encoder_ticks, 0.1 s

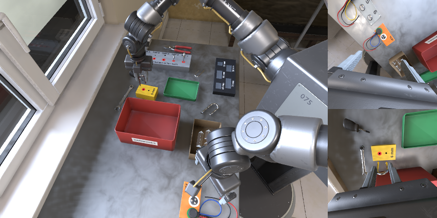R joints -34 127 8 98 -53 25 64, 449 -566 142, 0 0 -100, -83 55 0, 33. L joints 144 -9 -132 100 -29 45 -156, 457 -17 258, 0 0 -100, 0 -100 0, 110. Torso joints 651. Camera 623 72 846, -22 -51 -83, -90 44 -4
1659,3498,2135,3166,1440,2337,2781,33,3689,1941,548,3187,1716,2555,274,110,651

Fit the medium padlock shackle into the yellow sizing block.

1640,3498,2162,3171,1434,2328,2881,0,3689,1941,548,3187,1716,2555,274,110,651
